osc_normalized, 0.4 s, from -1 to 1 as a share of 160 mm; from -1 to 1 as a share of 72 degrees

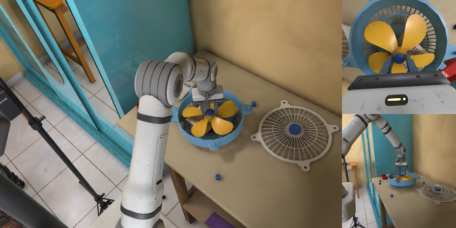R 583 208 99, 1 1 -100, -69 72 0, 37. Camera 20 -334 1095, 36 51 -78, 68 -72 -16

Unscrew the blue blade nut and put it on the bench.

[0.000, 0.000, 0.000, 0.000, 0.000, 0.000, 0.99]
